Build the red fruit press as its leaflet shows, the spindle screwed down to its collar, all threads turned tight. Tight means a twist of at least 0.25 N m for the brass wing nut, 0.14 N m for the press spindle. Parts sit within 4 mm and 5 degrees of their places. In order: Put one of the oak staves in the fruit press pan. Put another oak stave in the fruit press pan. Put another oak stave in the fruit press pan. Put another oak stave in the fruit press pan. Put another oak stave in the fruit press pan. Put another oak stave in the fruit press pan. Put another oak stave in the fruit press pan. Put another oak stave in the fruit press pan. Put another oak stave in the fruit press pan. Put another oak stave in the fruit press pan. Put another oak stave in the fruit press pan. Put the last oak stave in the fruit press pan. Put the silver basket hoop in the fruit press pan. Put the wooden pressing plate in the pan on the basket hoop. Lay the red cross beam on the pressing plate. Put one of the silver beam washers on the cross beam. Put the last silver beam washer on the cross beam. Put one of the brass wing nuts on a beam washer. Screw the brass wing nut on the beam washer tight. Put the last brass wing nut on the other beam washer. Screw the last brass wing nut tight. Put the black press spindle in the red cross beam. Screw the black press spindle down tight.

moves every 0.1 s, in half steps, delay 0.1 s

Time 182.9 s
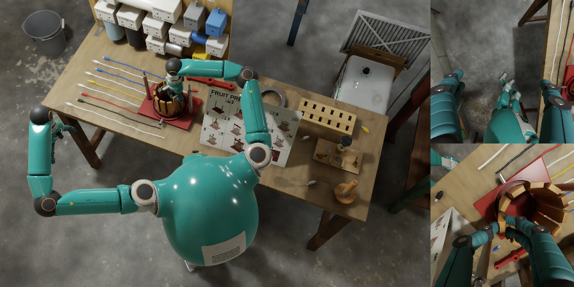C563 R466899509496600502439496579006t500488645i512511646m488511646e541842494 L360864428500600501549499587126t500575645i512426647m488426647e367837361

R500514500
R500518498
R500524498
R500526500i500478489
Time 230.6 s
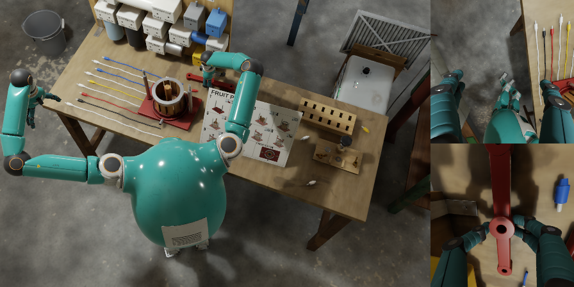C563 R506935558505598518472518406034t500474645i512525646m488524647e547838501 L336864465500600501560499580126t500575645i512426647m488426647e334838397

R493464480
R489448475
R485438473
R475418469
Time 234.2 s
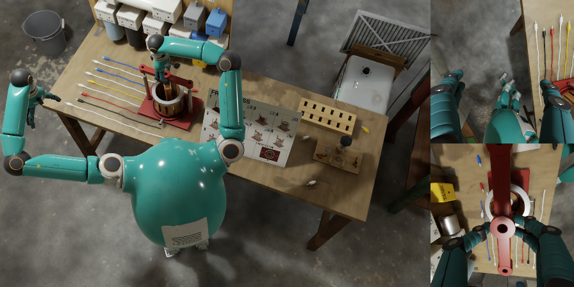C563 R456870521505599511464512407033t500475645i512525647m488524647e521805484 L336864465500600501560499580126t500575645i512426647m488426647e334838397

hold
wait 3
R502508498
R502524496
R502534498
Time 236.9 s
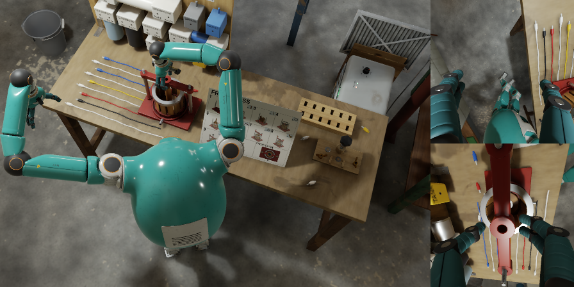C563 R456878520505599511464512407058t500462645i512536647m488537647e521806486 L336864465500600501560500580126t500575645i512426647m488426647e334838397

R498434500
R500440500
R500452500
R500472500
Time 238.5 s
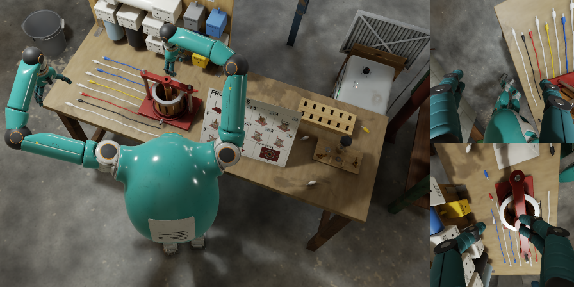C563 R469862525506599510450512414058t500462645i512536647m488537647e527803479 L342864488500600500572500570126t500575645i512426647m488426647e329838422

hold
hold
hold
hold
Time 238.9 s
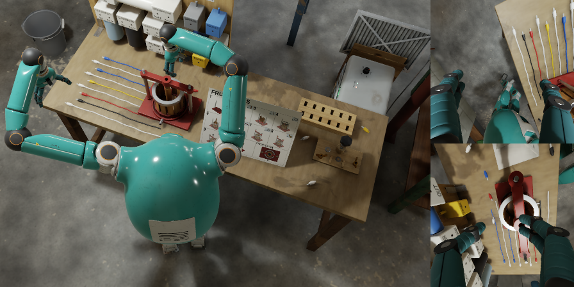C563 R468862525506599510451512414058t500462645i512536647m488537647e527803479 L341864488500600501572500570126t500575645i512426647m488426647e329838422

hold
hold
hold
R517504506t500506500i500494500m500494500
R539506512t500512500i500488500m500488500
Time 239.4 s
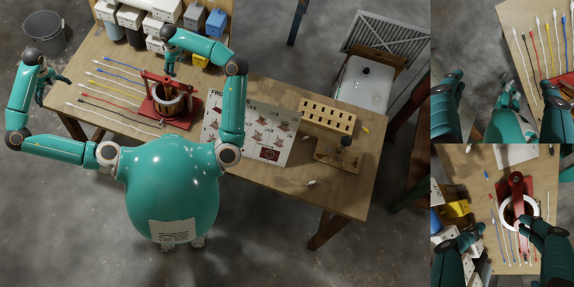C563 R469862525506599510451512414058t500462645i512536647m488537647e528803479 L341864488500600501572499570126t500575645i512426647m488426647e329838422

R566510521t500512500i500488500m500487500
R587514529t500512500i500487500m500487500
R600516532498500500500t500512500i500487500m500487500
R604516532t500512500i500487500m500487500
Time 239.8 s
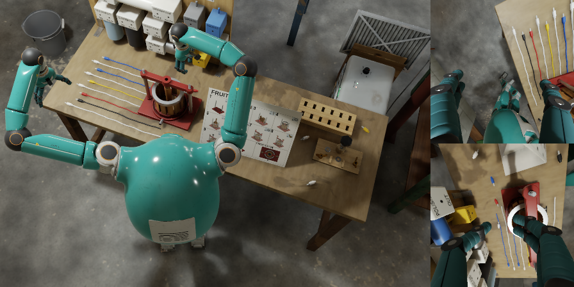C563 R482864530506599510450512414034t500474646i512525647m488525647e538805479 L342864488500600501572499570126t500575645i512426647m488426647e329838422

R603518528494500501500t500504499i500498499m500498499e558518494
R603518524488498499500t500509497i500493497m500492497
R603518520486498499500t500503500i500496500m500495500
R604520518486498499500t500506498i500494498m500494498
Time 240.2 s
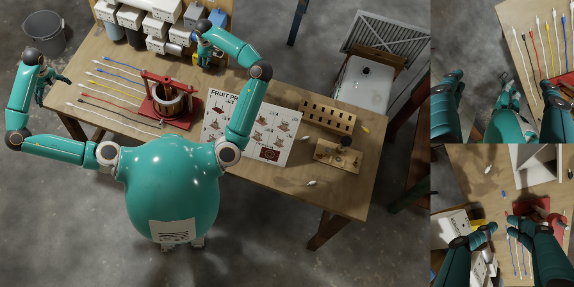C563 R508869536506600503451506413011t500486644i512514646m488514646e554812478 L342864488500600501572499570126t500575645i512426647m488426647e329838422

R605522509486500499500t500514494i500488496m500488496
R607524503486500499500t500501501i500499500m500499500
R606524497486498499500t500504499i500497499m500496499
R604524492486498499500t500494504i500504503m500505503e541522484
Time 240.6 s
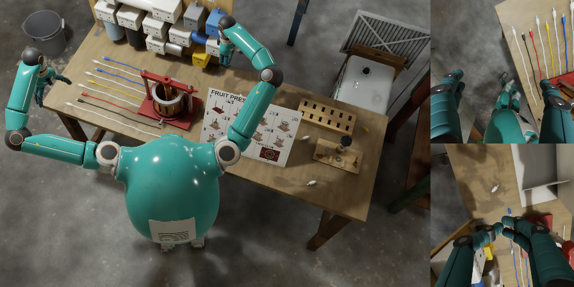C563 R528873538506600494452497413000t500495641i512506644m488506644e562817477 L342864488500600501572499570126t500575645i512426647m488426647e329838422

R601526486486498499500t500504498i500497499m500497499e536518482
R603528482484498500500t500496502i500503502m500504502
R602528478484500500500
R600530474486500499500
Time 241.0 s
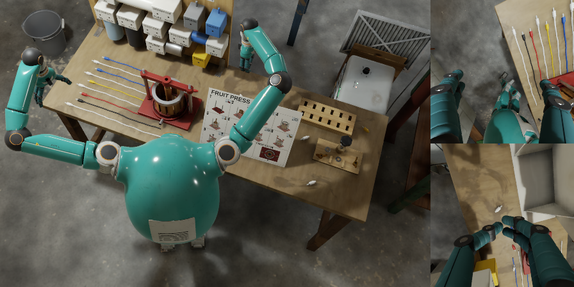C563 R554880534506598481453486413000t500492644i512508645m488508646e573823473 L342864488500600501572499570126t500575645i512426647m488426647e329838422

R599530470486498499500
R597532468486498499500
R595534466486498499500
R595534464486498499500e519516490
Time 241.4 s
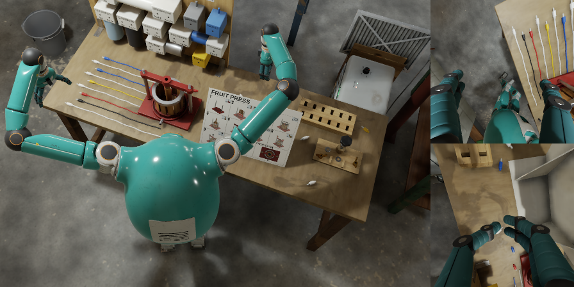C563 R573886528506596472454478414005t500489645i512510646m488510647e578828470 L342864488500600501572499570126t500575645i512426647m488426647e329838422

R595536462486498499500e517516490
R591538461486498499500
R590542457484498498500
R588542453486498497500
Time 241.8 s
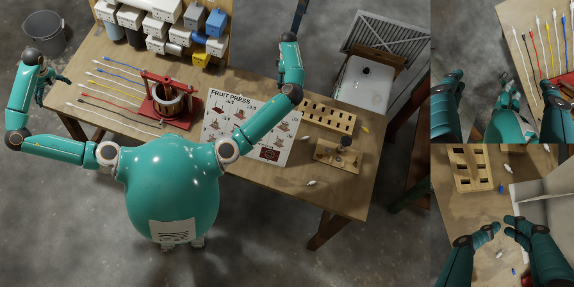C563 R594894519506592461455468417005t500489645i512510646m488510647e583832468 L342864488500600501572499570126t500575645i512426647m488426647e329838422

R583542449486500499500
R581542444486500499500
R576542438486498499500
R573540430486498499500
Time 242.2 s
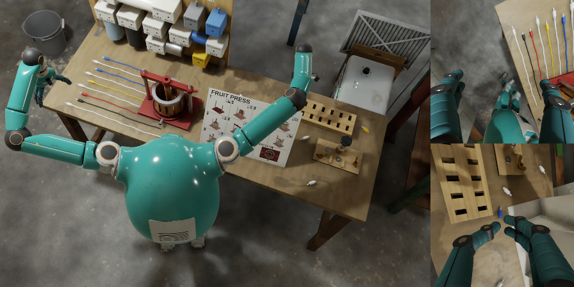C563 R613903507507587451455459421005t500489645i512510646m488511647e587839466 L342864488500600501572499570126t500575645i512426647m488426647e329838422

R569536423
R562532417496500500500e538518436
R555526412
R551520408
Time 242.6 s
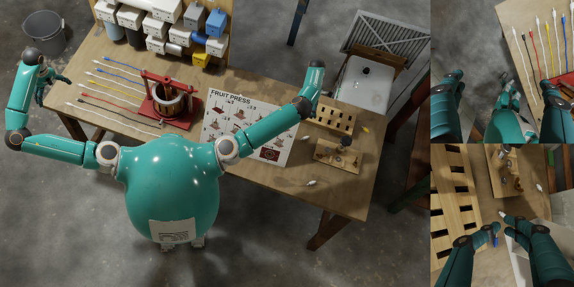C563 R628911490507583445456453424005t500489645i512510646m488511647e593843457 L342864488500600501572499570126t500575645i512426647m488426647e329838422

R547518405
R545516403
R541512405
R536512414
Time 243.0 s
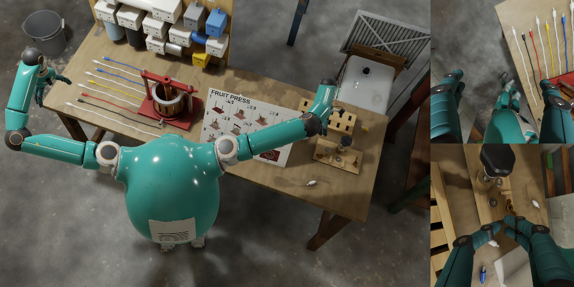C563 R639915469507583445456453424005t500489645i512510646m488511647e600844440 L342864488500600501572499570126t500575645i512426647m488426647e329838422

R524514437
R512516463
R504512483
hold
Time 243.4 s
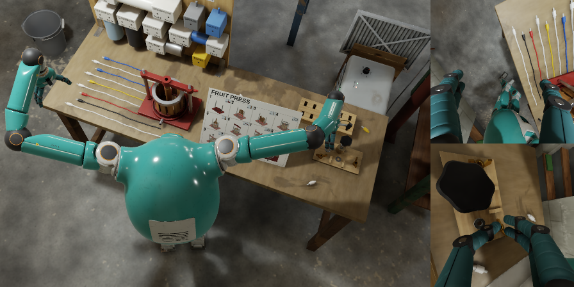C563 R645918455507583445456453424005t500489645i512510646m488511647e601845429 L342864488500600501572499570126t500575645i512426647m488426647e329838422

hold
hold
R494500499502514502500
R487500495507530505500
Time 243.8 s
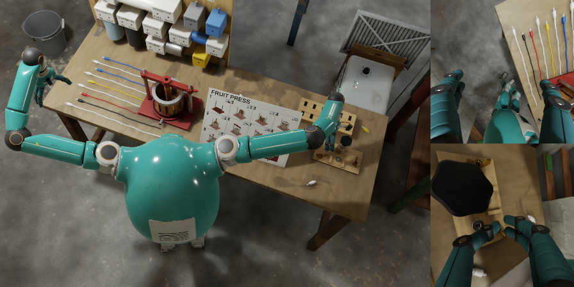C563 R645919454506583445455453424005t500489645i512510646m488511647e601845429 L342864488500600501572499570126t500575645i512426647m488426647e329838422

R479500490511546509500
R473500487515560511500
R469502487517568510500
R467502489517570508500
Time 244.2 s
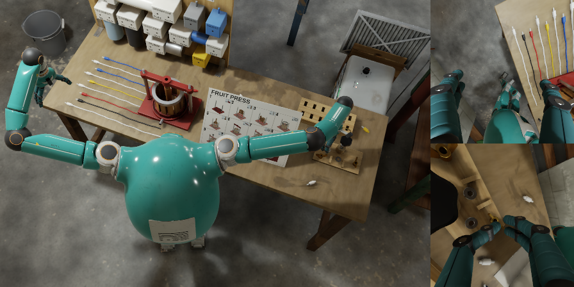C563 R639919452481588455431456442005t500489645i512510646m488511647e602845427 L342864488500600501572499570126t500575645i512426647m488426647e329838422

R467502495519570504500
R470504503521570504500
R481506514520568502500
R494508525520568498500
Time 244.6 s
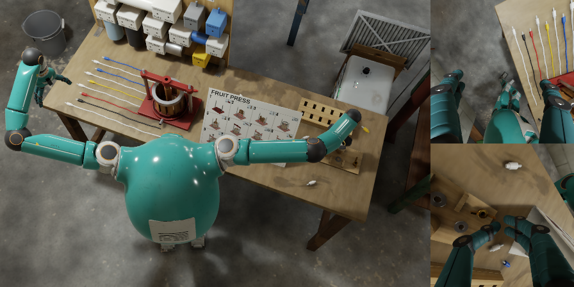C563 R632920453461591489410460483005t500489645i512510646m488511647e601845413 L342864488500600501572499570126t500575645i512426647m488426647e329838422

R510508523520570496500
R524506518520570496500e491510447
R531504511517568492500e486510441
R531504509517568490500
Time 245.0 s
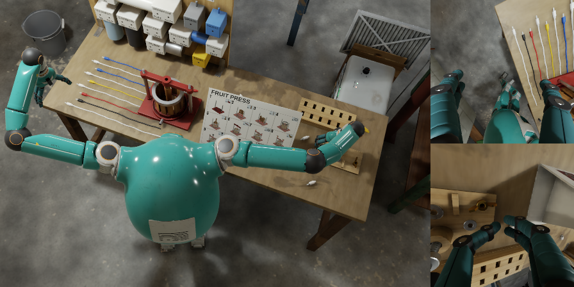C563 R636922458468592521411463526005t500489645i512510646m488511647e599847402 L342864488500600501572499570126t500575645i512426647m488426647e329838422

R529504509515566488500e479480452
R529504509513560489500e479462474
R529502507509542491500e489472493
R529502507504524496500
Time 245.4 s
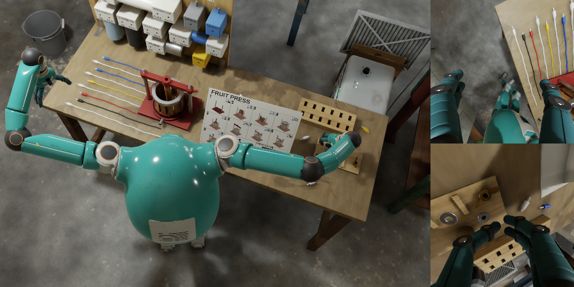C563 R642923460487591539425465556005t500489645i512510646m488511647e596842395 L341864488500600501572500570126t500575645i512426647m488426647e329838422

R519502506502510498500
hold
hold
hold
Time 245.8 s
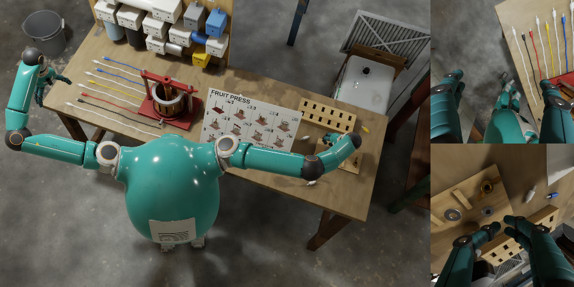C563 R646923461491591541428466561005t500489645i512510646m488511647e596841396 L342864488500600501572499570126t500575645i512426647m488426647e329838422

R502518498
R504536498
R504540498
R502536498
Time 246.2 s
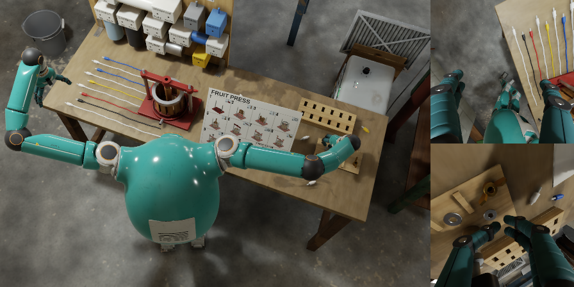C563 R646928461491591541428466561005t500489645i512510646m488511647e596843397 L342864488500600501572499570126t500575645i512426647m488426647e329838422

R500530500
R498524500
R500514500
hold
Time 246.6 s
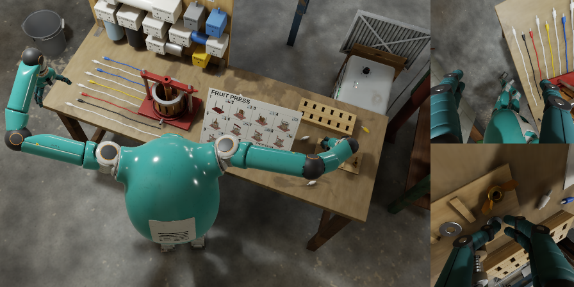C563 R646934461491591541428466560003t500490644i512510646m488511647e598845399 L342864488500600501572499570126t500575645i512426647m488426647e329838422

hold
Rt500497502
R498502502t500496502
R494502505
R489502509t500496502
R485504512t500496502
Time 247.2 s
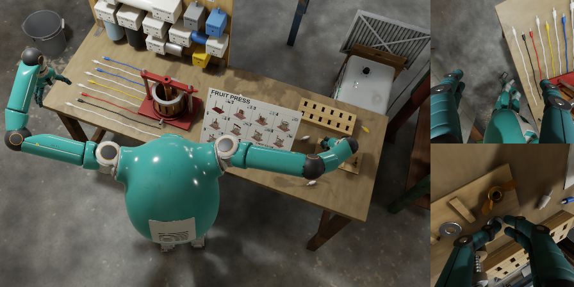C563 R646933461492591541428466561004t500490645i512510646m488511647e598845399 L341864488500600501572499570126t500575645i512426647m488426647e329838422

R485504512t500496502
R485504512t500495502
R487502509e500502496
R491484507
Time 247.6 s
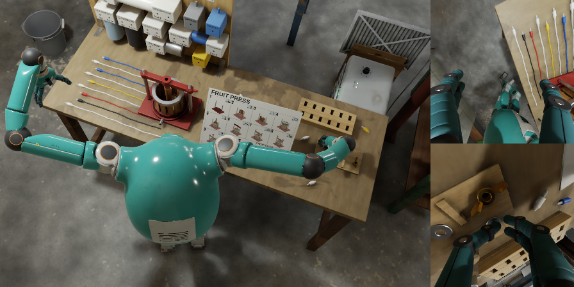C563 R643933463492591541428466561004t500489645i512510646m488511647e597844399 L341864488500600501572499570126t500575645i512426647m488426647e329838422

R494466503500498502500t500496502
R493452491498486500500t500501500
R488448477498470500500t500503499
R477462456496452500500
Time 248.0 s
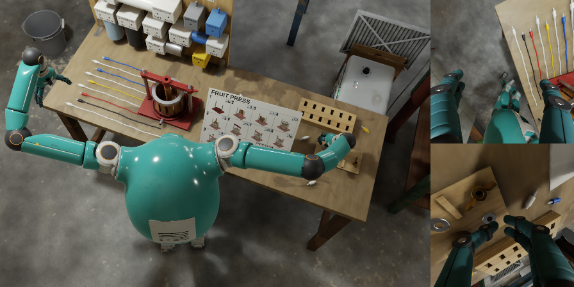C563 R642927463490591540425466558008t500485647i512510646m488511647e596842397 L342864488500600501572500570126t500575645i512426647m488426647e329838422

R473480434496440498500e489482489
R486494423496434498500e494484503
R509504425496434498500
R543510445496432496500
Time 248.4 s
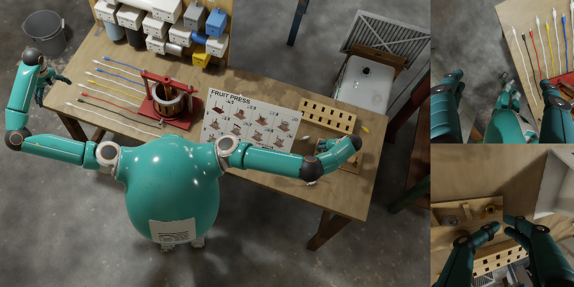C563 R637922448474593528407469518006t500488646i512510646m488511647e595840395 L341864488500600501572499570126t500575645i512426647m488426647e329838422

R565510469496436496500
R551506491496458496500
R526502501498478498500
R514500503500488498500
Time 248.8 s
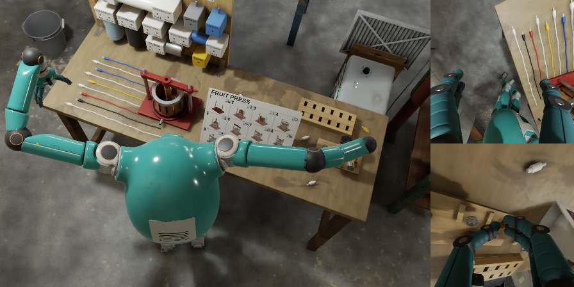C563 R647923442468594514406470483006t500488646i512510646m488511647e600845408 L342864488500600501572500570126t500575645i512426647m488426647e329838422

R513500505500492498500
R513502505500492498500
R513502505498492498500
R511500505498492498500
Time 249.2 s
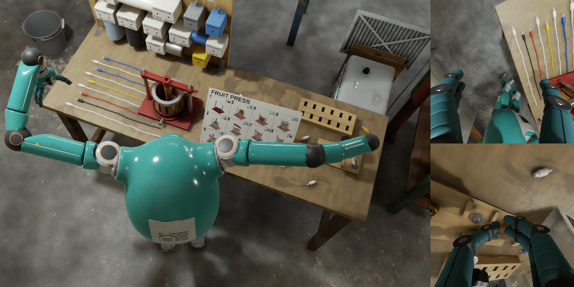C563 R650923442468594511407471476006t500488646i512510646m488511647e601847413 L342864488500600501572499570126t500575645i512426647m488426647e329838422

R513496505500490500500
R512486503500490500500e502494540
R513486505500492498500e499480552
R510502503498492498500e500490558
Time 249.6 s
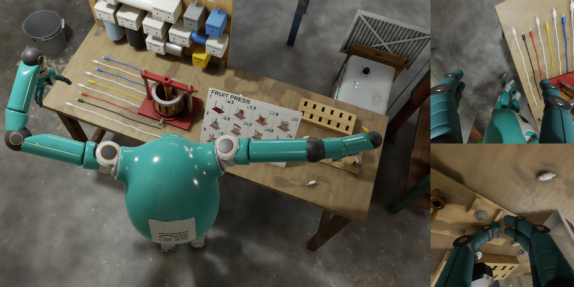C563 R652922443468594509409471470006t500488646i512510646m488511647e602847419 L342864488500600501572499570126t500575645i512426647m488426647e329838422

R510518503500492500500
R521516506500488500500
R525506510500484498500
R515504507500488500500
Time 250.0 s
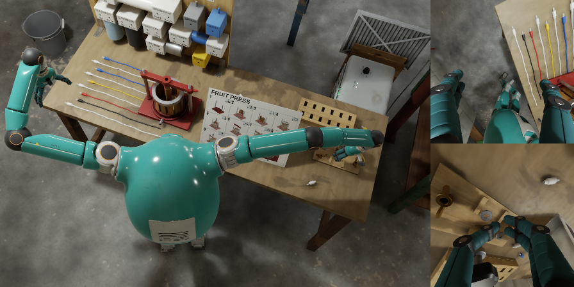C563 R656923445468595505412472461006t500488646i512510646m488511647e603852435 L342864488500600501572499570126t500575645i512426647m488426647e329838422

R504500502500496500500
hold
hold
R500508504500494500500
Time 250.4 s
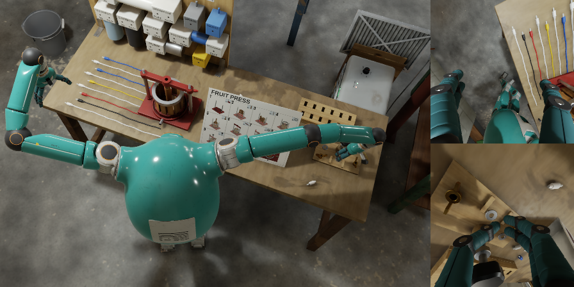C563 R657923445468595504413472458006t500488646i512510646m488511647e603854436 L342864488500600501572499570126t500575645i512426647m488426647e329838422

R499518506500486502500
R498524504498486502500
R498526502498488502500
R498528502e504524498 Le500500500
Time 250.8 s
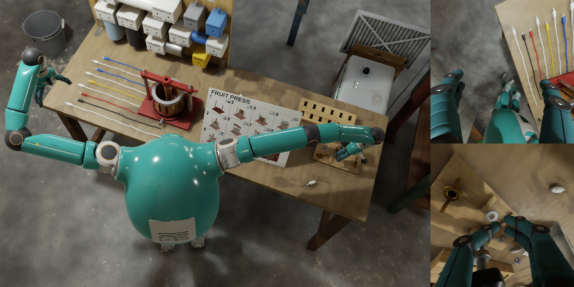C563 R657926446467594500417471452006t500488646i512510646m488511647e603858438 L342864488500600501572499570126t500575645i512426647m488426647e329838422

R500532500
R502526498
R500522500
R500512500
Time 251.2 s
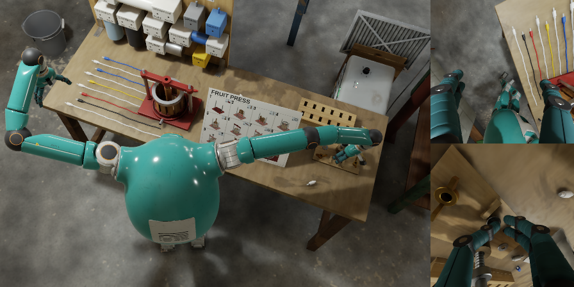C563 R657932446466594499419471450005t500488646i512510646m488511647e604863438 L342864488500600501572499570126t500575645i512426647m488426647e329838422

hold
Rt500497501
hold
R498506498t500496502
R495506492t500495502
R494506484
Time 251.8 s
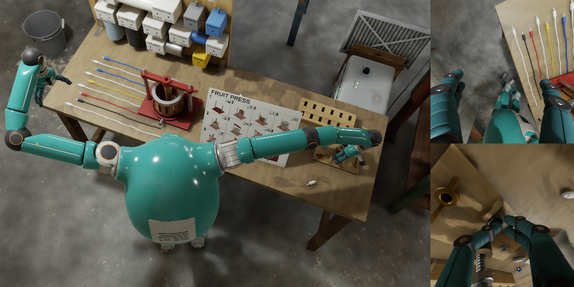C563 R657933447467594500419471449003t500491644i512510646m488511647e604864438 L341864488500600501572499570126t500575645i512426647m488426647e329838422

R494506479t500495502
R492508477t500495502e501480486
R492508477t500495503e500478484
R492508477e501482486
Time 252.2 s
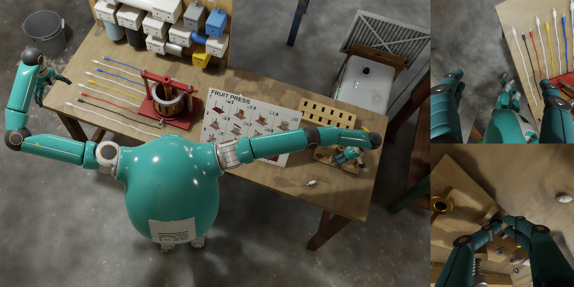C563 R656933443467594500419472449004t500490645i512510646m488511647e604859436 L341864488500600501572499570126t500575645i512426647m488426647e329838422

R492508477t500494503
R494506481
R495490488
R497470494498498502500
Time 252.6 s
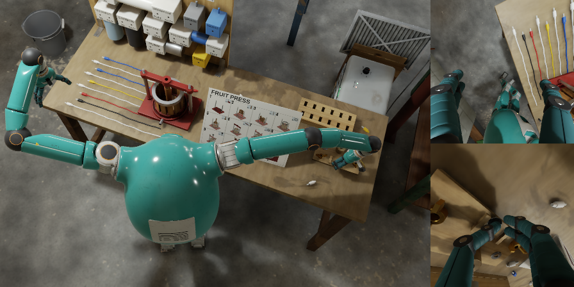C563 R655932439467594500419472449005t500489646i512510646m488511647e603855433 L341864488500600501572499570126t500575645i512426647m488426647e329838422

R498456500500492500500t500499500
R498452500502482496500t500503499
R494456501503462490500t500504498
R492456501504444483500
